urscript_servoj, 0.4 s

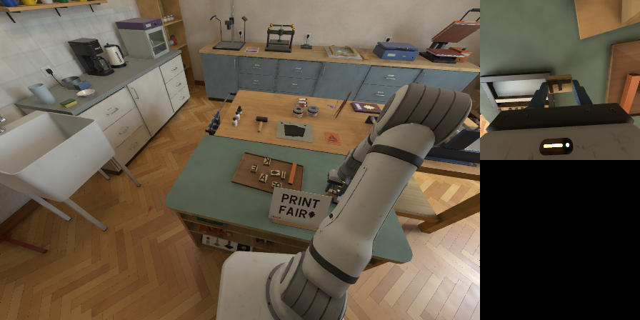R joints 34 37 112 0 31 -14, 471 -272 82, 0 0 -100, 33 94 0, 49. Torso joints 537. Base. Camera 4 154 769, 69 4 -73, 6 -100 0
servoj([0.5850, 0.6462, 1.9589, 0.0018, 0.5350, -0.2506])
rq_move(141)
set_torso([0.537])
set_base([0.000, 0.000, 0.0000])

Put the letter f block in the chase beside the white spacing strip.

servoj([0.7322, 0.7175, 1.8195, 0.0002, 0.6008, -1.1075])
rq_move(160)
